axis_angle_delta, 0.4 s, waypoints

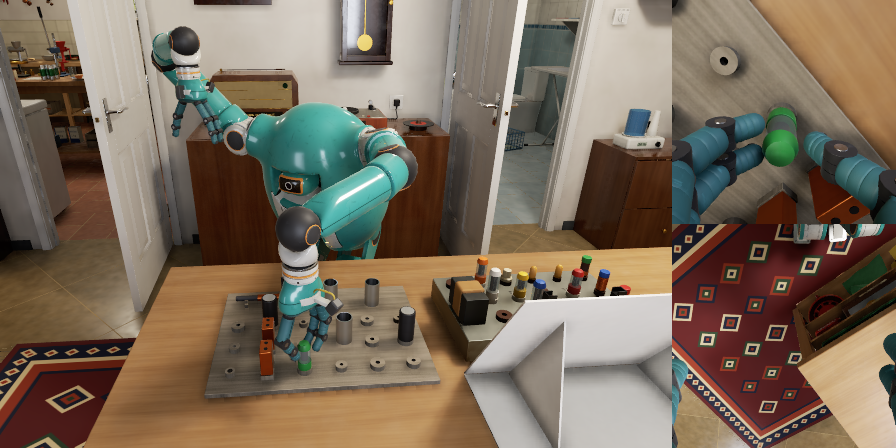R 301 -218 314, 0 0 -100, 0 100 0, 126, tips 0 -75 146, 12 74 147, -12 74 147. L 667 330 68, -1 0 -100, 97 -22 -1, 26, tips 0 22 145, 12 -21 147, -12 -21 147. Base. Camera 1225 681 610, -81 -41 -41, -46 89 0

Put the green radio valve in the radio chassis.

right position: 0.0 0.0 0.0
left position: 0.0 0.0 -0.1; gripper: 0.1; thumb: 0.0 -0.9 0.1; index: 0.0 1.0 0.0; middle: 0.0 0.8 0.0
base: 0.0 0.0 0.0
